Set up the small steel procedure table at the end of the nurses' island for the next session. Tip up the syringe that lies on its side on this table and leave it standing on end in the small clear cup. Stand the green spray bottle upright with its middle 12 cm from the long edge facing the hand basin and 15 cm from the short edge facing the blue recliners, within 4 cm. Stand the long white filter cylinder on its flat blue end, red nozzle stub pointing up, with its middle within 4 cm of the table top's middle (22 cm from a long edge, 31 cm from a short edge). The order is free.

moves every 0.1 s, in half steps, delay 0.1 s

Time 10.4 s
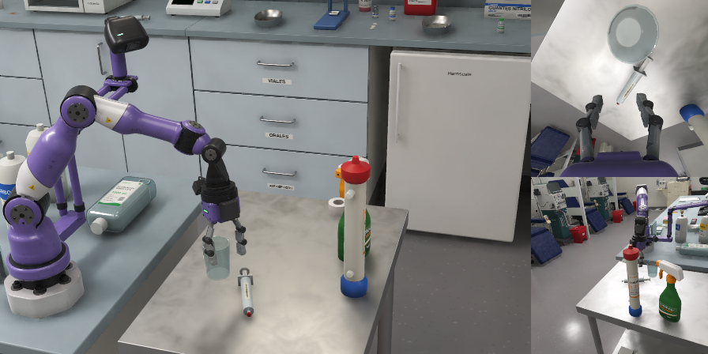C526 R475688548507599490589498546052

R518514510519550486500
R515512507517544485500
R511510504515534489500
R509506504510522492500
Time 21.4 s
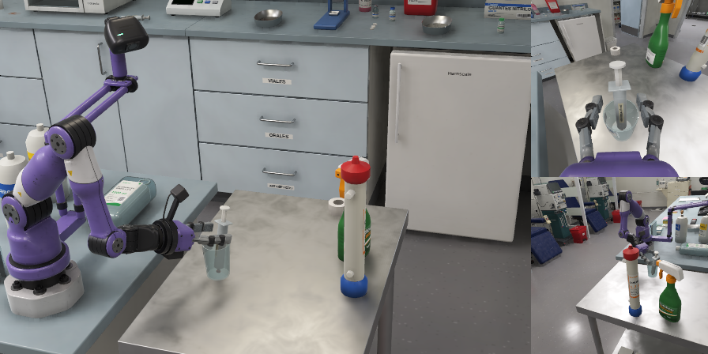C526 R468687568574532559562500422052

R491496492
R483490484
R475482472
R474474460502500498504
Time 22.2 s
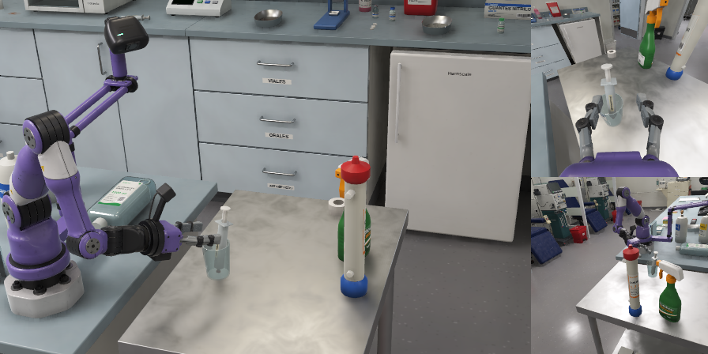C526 R466678553574530559562500422052

R594470481503502495500
R600476500505504495500
R600482519506506493500
R602488531504506493500
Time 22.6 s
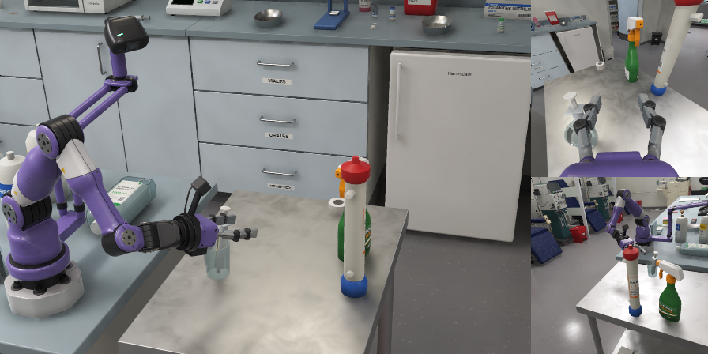C526 R487672551576526560562501421056

R600492541503506495500
R594494548503506495500
R590498549504508493500
R582500546504506493500
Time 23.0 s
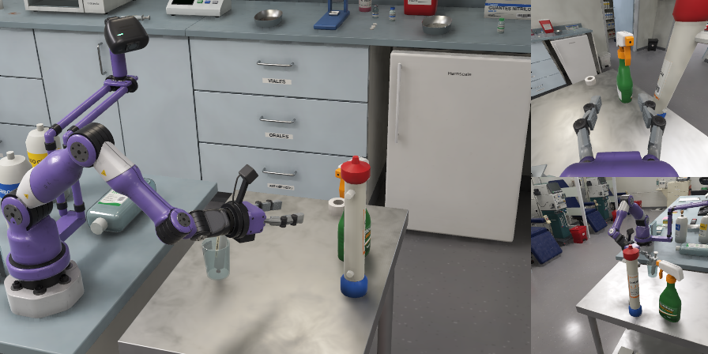C526 R506671559578522558560500420056

R562498535503504495500
R538498522503504496500
R518500510
hold
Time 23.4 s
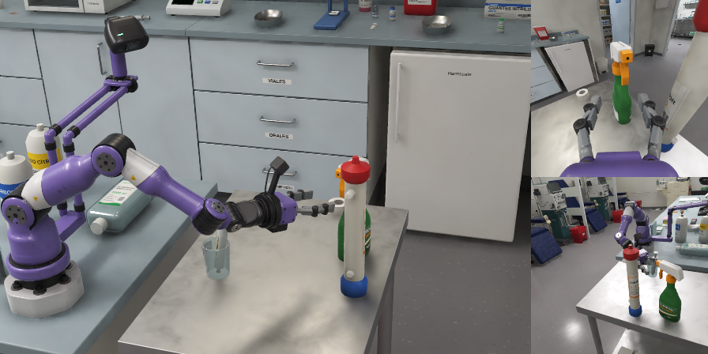C526 R520670567581518556557500418056

hold
hold
R511504508
R523506515
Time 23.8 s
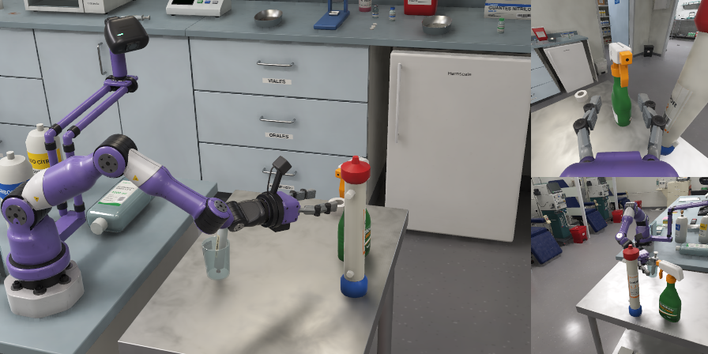C526 R522671568581518556557500418056

R536508524
R544510532
R548510533500502498500
R548510533
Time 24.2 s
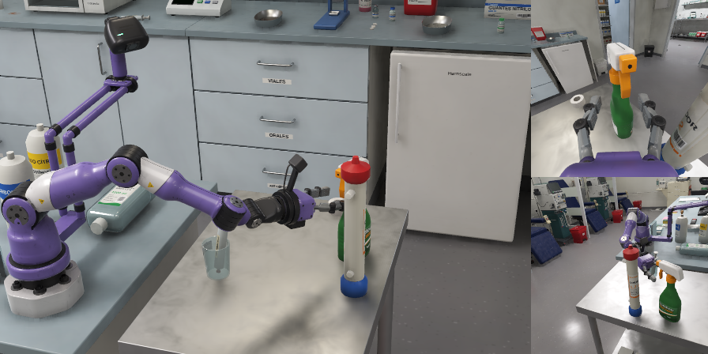C526 R530672573581517556557500418056

R541510527
R532508521
R521506515
R512504511
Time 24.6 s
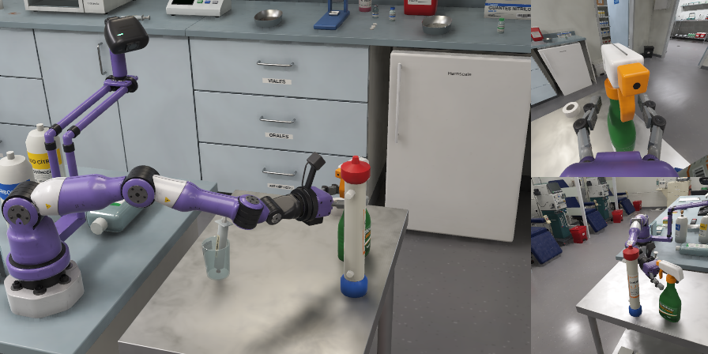C526 R538674579581517556556500417056

hold
R502500500
hold
hold
R500500500500500500463
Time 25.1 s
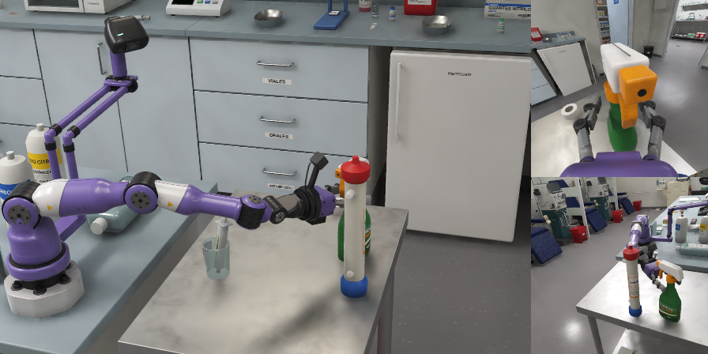C526 R539675580582517555556500417056

hold
hold
hold
hold
hold
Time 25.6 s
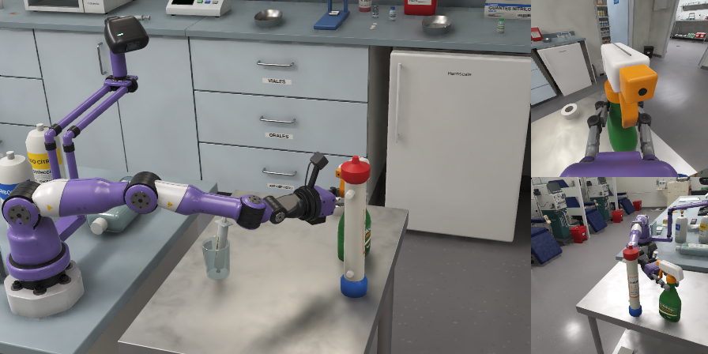C526 R539675580582517555556500417027

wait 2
R500490500500500500490
R500480500
R498466500500502498500
R495464497502504498500
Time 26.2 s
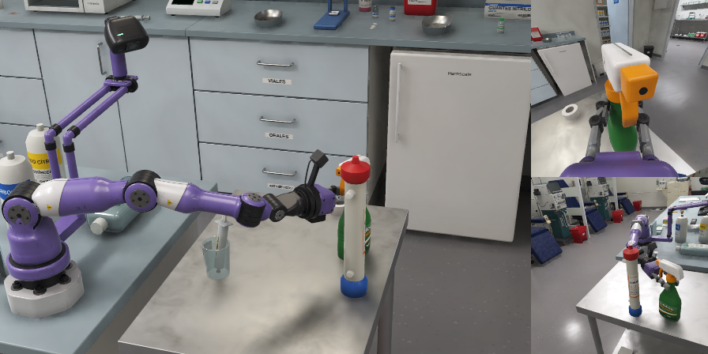C526 R539672580582517555556500417027

R485466493502506498500
R476472487502510498500
R466476479500512500500
R455480472500514500500
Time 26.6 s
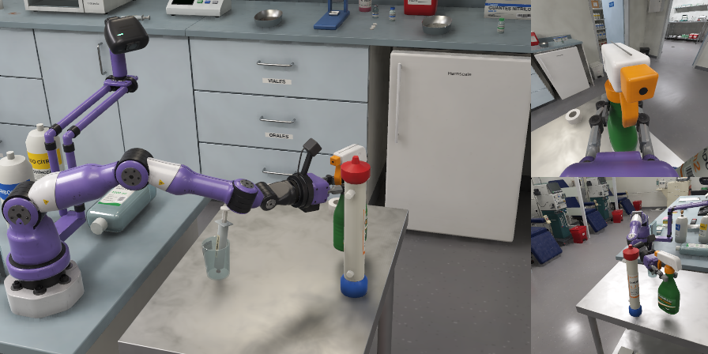C526 R535666577585516550551501414027

R447480460500516500500
R441480451500518502500
R437484438500520502500
R437488428500522500500
